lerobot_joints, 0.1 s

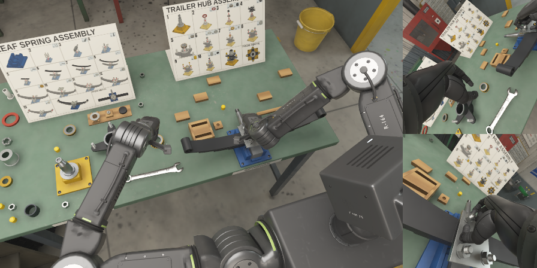R joints 114 6 -131 116 57 -69 132, 473 -10 92, 7 -2 -100, 98 -19 8, 14, tips 15 21 90, 14 58 92, 5 37 62, -8 34 55, -18 33 50. L joints 132 85 -123 123 89 -60 15, 453 308 232, 1 0 -100, -91 42 0, 6, tips 12 -26 104, 13 -52 105, 5 -36 63, -8 -34 56, -18 -33 50. Torso joints 711. Base. Camera 38 318 988, 45 -17 -88, -30 -95 3
{"right_j1.pos": 114.2, "right_j2.pos": 5.5, "right_j3.pos": -131.2, "right_j4.pos": 115.9, "right_j5.pos": 56.9, "right_j6.pos": -68.6, "right_j7.pos": 132.3, "right_grip.pos": 17, "right_thumb_x.pos": 15.3, "right_thumb_y.pos": 21.0, "right_thumb_z.pos": 89.7, "right_index_x.pos": 14.1, "right_index_y.pos": 58.2, "right_index_z.pos": 91.6, "right_middle_x.pos": 5.4, "right_middle_y.pos": 36.9, "right_middle_z.pos": 62.4, "right_ring_x.pos": -8.4, "right_ring_y.pos": 34.2, "right_ring_z.pos": 55.0, "right_little_x.pos": -17.9, "right_little_y.pos": 32.7, "right_little_z.pos": 50.0, "left_j1.pos": 132.3, "left_j2.pos": 84.7, "left_j3.pos": -122.5, "left_j4.pos": 123.2, "left_j5.pos": 88.9, "left_j6.pos": -59.8, "left_j7.pos": 15.2, "left_grip.pos": 7, "left_thumb_x.pos": 12.4, "left_thumb_y.pos": -26.0, "left_thumb_z.pos": 104.2, "left_index_x.pos": 12.9, "left_index_y.pos": -51.9, "left_index_z.pos": 105.0, "left_middle_x.pos": 5.4, "left_middle_y.pos": -36.4, "left_middle_z.pos": 62.5, "left_ring_x.pos": -8.1, "left_ring_y.pos": -33.7, "left_ring_z.pos": 55.7, "left_little_x.pos": -17.7, "left_little_y.pos": -32.9, "left_little_z.pos": 49.8, "t1.pos": 711.2, "forward.pos": 0.0, "left.pos": 0.0, "turn_left.pos": 0.0}

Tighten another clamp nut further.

{"right_j1.pos": 112.7, "right_j2.pos": 11.1, "right_j3.pos": -130.3, "right_j4.pos": 118.6, "right_j5.pos": 48.8, "right_j6.pos": -64.4, "right_j7.pos": 124.1, "right_grip.pos": 16, "right_thumb_x.pos": 13.8, "right_thumb_y.pos": 19.4, "right_thumb_z.pos": 90.0, "right_index_x.pos": 14.9, "right_index_y.pos": 53.8, "right_index_z.pos": 89.9, "right_middle_x.pos": 5.4, "right_middle_y.pos": 36.9, "right_middle_z.pos": 62.5, "right_ring_x.pos": -8.4, "right_ring_y.pos": 34.2, "right_ring_z.pos": 54.3, "right_little_x.pos": -17.2, "right_little_y.pos": 32.7, "right_little_z.pos": 49.4, "left_j1.pos": 132.4, "left_j2.pos": 84.8, "left_j3.pos": -122.5, "left_j4.pos": 123.3, "left_j5.pos": 88.9, "left_j6.pos": -60.0, "left_j7.pos": 15.2, "left_grip.pos": 7, "left_thumb_x.pos": 12.0, "left_thumb_y.pos": -26.2, "left_thumb_z.pos": 104.6, "left_index_x.pos": 12.5, "left_index_y.pos": -52.5, "left_index_z.pos": 105.1, "left_middle_x.pos": 5.3, "left_middle_y.pos": -36.2, "left_middle_z.pos": 61.8, "left_ring_x.pos": -8.2, "left_ring_y.pos": -33.6, "left_ring_z.pos": 54.9, "left_little_x.pos": -17.3, "left_little_y.pos": -32.9, "left_little_z.pos": 49.8, "t1.pos": 710.7, "forward.pos": -0.1, "left.pos": 0.0, "turn_left.pos": 0.0}
